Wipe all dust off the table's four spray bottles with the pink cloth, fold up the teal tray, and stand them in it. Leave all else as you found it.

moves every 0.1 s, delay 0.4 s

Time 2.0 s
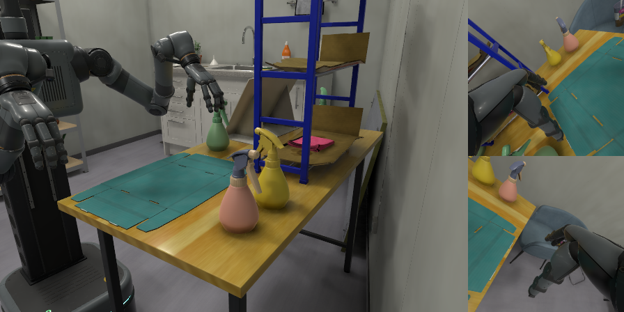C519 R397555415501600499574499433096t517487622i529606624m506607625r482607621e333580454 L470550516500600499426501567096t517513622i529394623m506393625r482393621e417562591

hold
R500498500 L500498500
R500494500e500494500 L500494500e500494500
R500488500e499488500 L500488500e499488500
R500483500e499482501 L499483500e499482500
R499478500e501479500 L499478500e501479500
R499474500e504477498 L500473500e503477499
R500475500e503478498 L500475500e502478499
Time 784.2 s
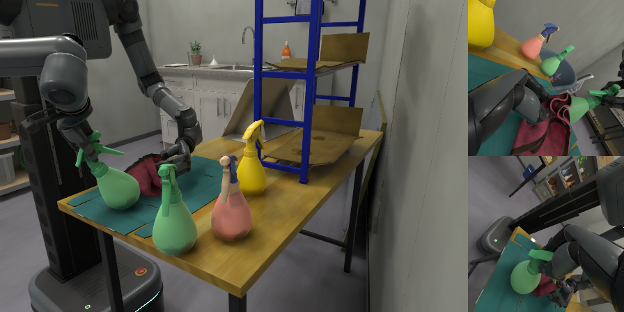C519 R413560429524593528432496573011t515527624i524555625m506554624r487550619e335505408 L443583461428518433430484570003t514472623i523454623m506452625r488455620e414541581

L491503490t505483495i499508496r500499500
L493503492
hold
L500501499
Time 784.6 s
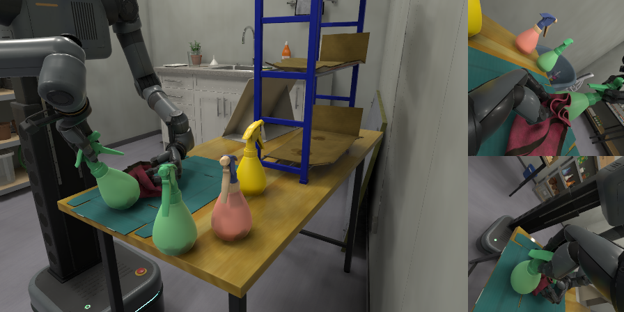C519 R413561429525592529432496573011t515527624i524555625m506554624r487550619e335505408 L437585456428518433431484570002t514472623i523454623m506452625r488456619e413542578

hold
hold
hold
hold
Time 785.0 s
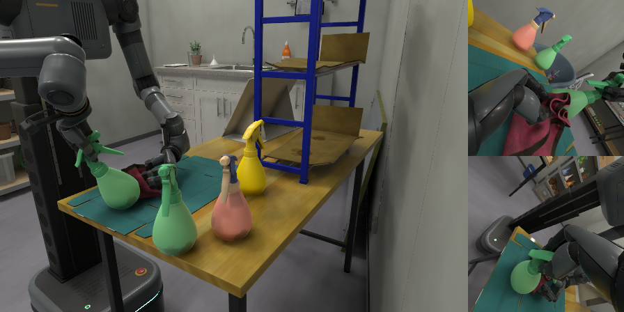C519 R413561429525592529432496573011t515527623i524555625m506554624r487551620e335505408 L435586453428518433430484570003t514472623i523453624m506452625r488455620e412543576

hold
hold
L500502499500499501500
L498504497500496503500
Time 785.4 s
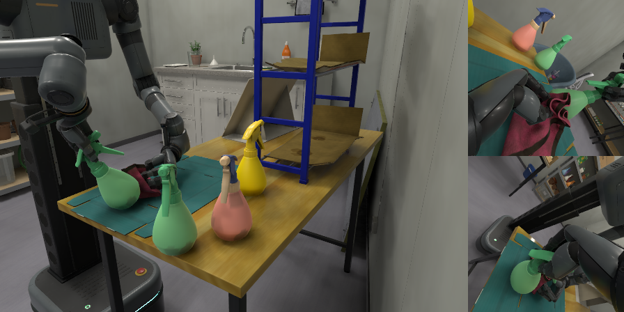C519 R413561429525592529431496573011t515527623i524555625m506554624r487551620e335505408 L435586453428518433430484570003t514472623i523453624m506452625r488455620e412543576

L501505494500498502500
L508503490500505497500
L514501485500510494500t505481495i499510496
L514502483499511494500t505477493i499512495m500507496
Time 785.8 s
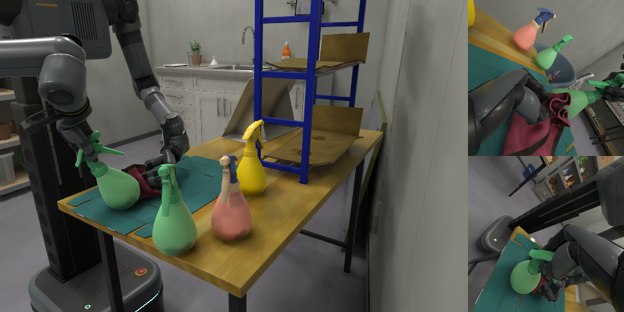C519 R413561429525592529431496573011t515527623i524555625m506554624r487551620e335505408 L434587453429517432430483569003t514472623i523453624m506452625r488455620e411543576

L512501481498511494500t505474491i499514493m500508495r500501500
L509500481497511494500t506470489i499515492m500509495
L504499488t506467487i499517491m500510495r500502499
L497497501501497501500t507464485i499519490m500511494r500502499
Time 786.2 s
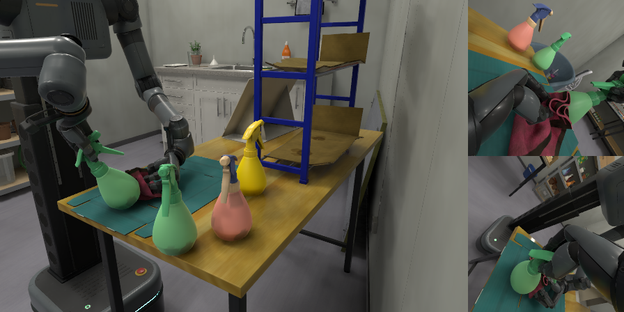C519 R413561429525592529432496573011t515527623i524555625m506554624r487551620e335505408 L438588449425520437435487574003t514472623i523454624m506452625r488455620e415543570

L490498512503491505500
L486499516503489506500
L484500514502488507500
L483502513501488508500
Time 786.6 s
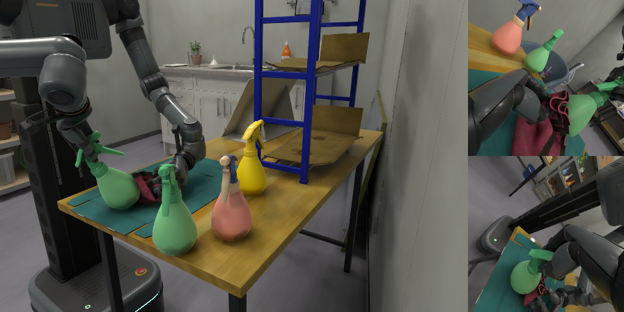C519 R413561429525592529432495573011t515528623i524555625m506554624r487551620e335505408 L441588445420523444442492581002t514472623i523454623m506453624r488456619e422541562

L490503507
L503503496500502499500
R502507501500500501500 L513503488499509495500t507467487i499517491m500510494
L514503483498511493500t506472490i499514493m500508495r500499501
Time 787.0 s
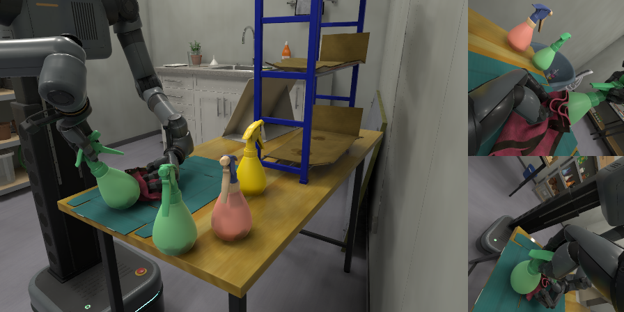C519 R413561429525592529431496573011t515528623i524555625m506555624r487551620e335505408 L435587451428518433430483570002t514472623i523454623m506452625r488457619e412543573

L511502480497511494500t506469488i499516492m500509495r500499500
L508500479497511494500t507466486i499518491m500510494
L503498487t507464485i498519490m500511494r500501500
L497497501501497501500
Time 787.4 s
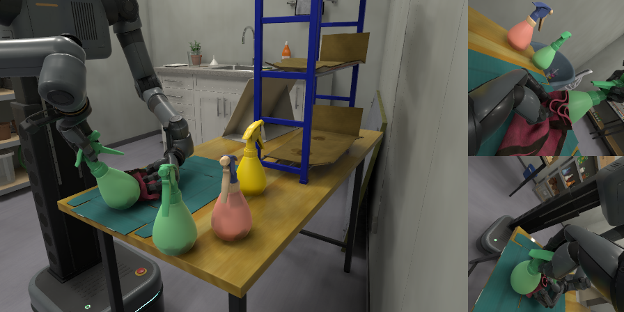C519 R413561429525593529431496573011t515528623i524555625m506554624r487551620e335505408 L438588448424521439436488576002t514472623i523454623m506453625r488457619e418543567

L490497511503491505500
L486498515503488507500
L484500515501488507500
R502507502 L483503513500488507500
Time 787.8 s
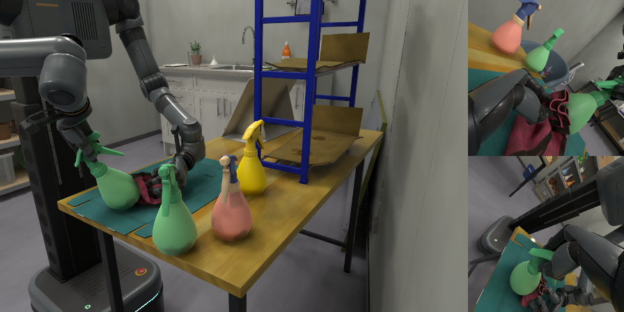C519 R413561428524593529432495573011t516528623i524556625m506554624r487550620e335505408 L440588445420524445442492581002t514472623i523454623m506453625r488457619e422541561

L490503506
L503501496500502499500
L512500487500509495500
L514501483499511494500
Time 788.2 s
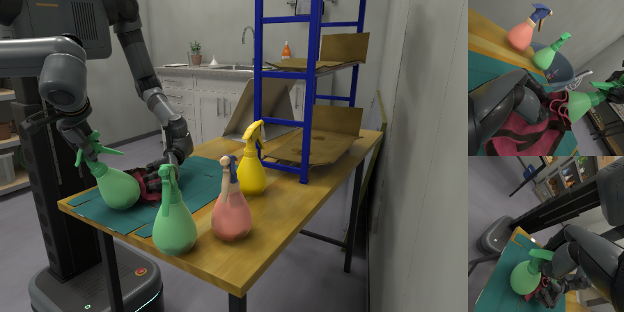C519 R413561429525593529431496573011t515528623i524556625m506555624r487551620e335505408 L435587450427519434431485571002t514472623i523454623m506452625r488457619e415543571

L511501480497512494500
L508500479496512494500
L503498486
L498497499501497501500
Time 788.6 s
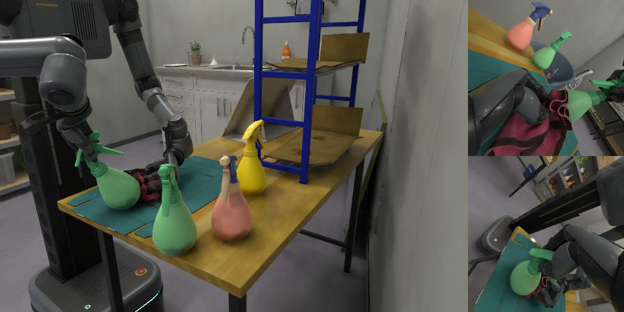C519 R413561429525593529432496573011t517528623i524557626m506554624r487550620e335505408 L438588448424521439436488576002t514472623i523455623m506453625r488458619e417543567

L494499506502494503500
L495499504501496502500
Ri498476489r500497499
hold
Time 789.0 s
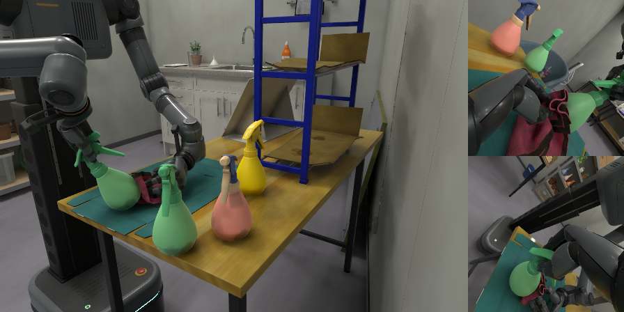C519 R413561429524593529432495573011t517529623i524557626m506554624r487550620e335505408 L440588444420524445442492581002t514472623i523455623m506453625r488458619e422541561

L498501498
R501506502 L500499501
R501503502 L505497504
R503499503499500502500 L511494507
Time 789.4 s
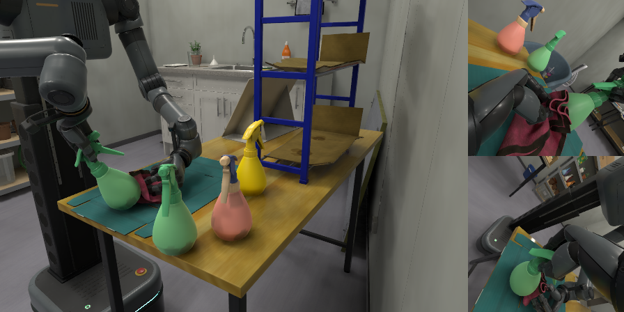C519 R413561429525593529431496573011t516529623i524557626m506555624r487551620e335505408 L439587446421523443440491579002t514472623i523454623m506453625r488458619e421542564

R506494505497500504500 L516491511t506470489i499515493m500509495r500499500
R509486509495500505500 L518489513t505478493i499510495m500506496r500498501
R513479514492500507500e521490497 L518486514t504483495i499508496m500505497r500497501
R516474515493508511500t506536485r500495498e525481494 L516487513i499507497
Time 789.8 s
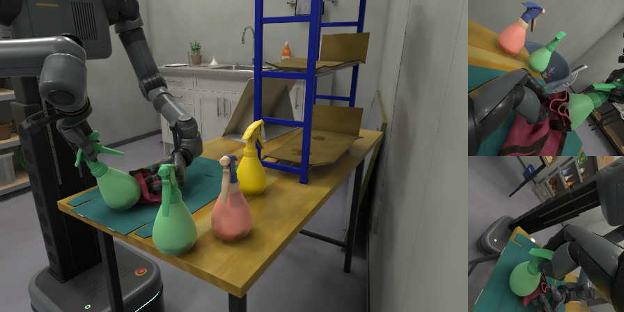C519 R413561429524593529432495573011t516529623i524557626m506555624r487551620e335505408 L441586447421523443440491579002t514472623i523454623m506453625r488458619e421542565

R518473510498523516500e520482494 L512490510
R519472506501534517500e511488496 L508494506
R519473505501538517500e504492497
R519473505500539515500e499490496
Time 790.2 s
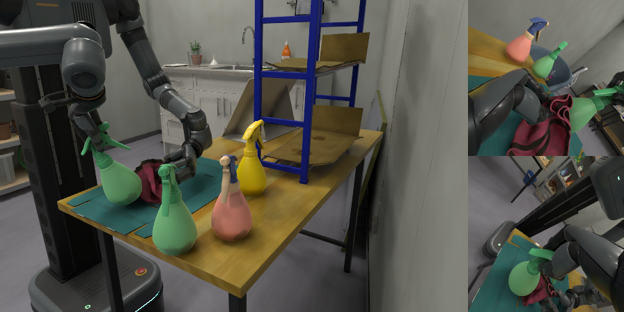C519 R418553434513597518435495576011t516529623i524557626m506555625r487551621e344501407 L449581453422523442439490579003t514472623i523454624m506452625r488455620e424540570

R518473506499539514500e494495497
R518473506497540513500
R518475506496540512500
R518475506495540510500
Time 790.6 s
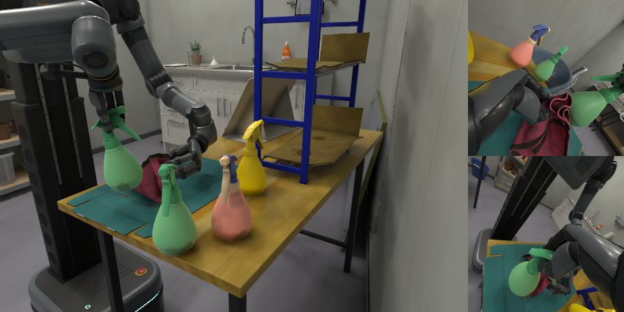C519 R425543436498599516479484597011t517529623i524557626m506555625r487551621e347497406 L451579454421523442439490579003t514472623i523454624m506452625r488455620e425540571

R517476506494541509500
R514477503495541507500
R508478498498540503500
R504484495499541500500
